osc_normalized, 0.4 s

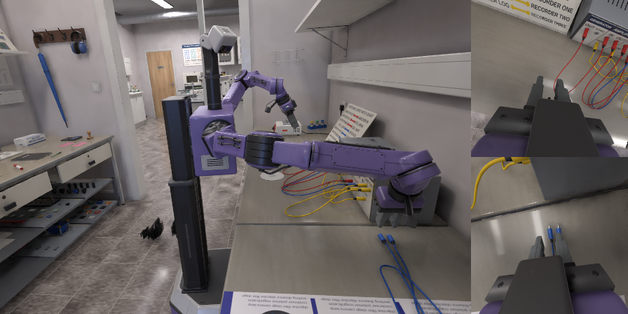R 532 -517 72, 6 42 -91, 99 -15 0, 26. L 428 130 223, 43 1 -90, 0 -100 -1, 26. Base. Camera 126 -1136 486, 0 95 -31, 100 -2 -6

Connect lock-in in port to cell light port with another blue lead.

[-0.006, 0.018, -0.075, 0.000, 0.000, 0.000, 0.54, 0.000, 0.000, 0.000, 0.000, 0.000, 0.000, 0.45, 0.000, 0.000, 0.000]
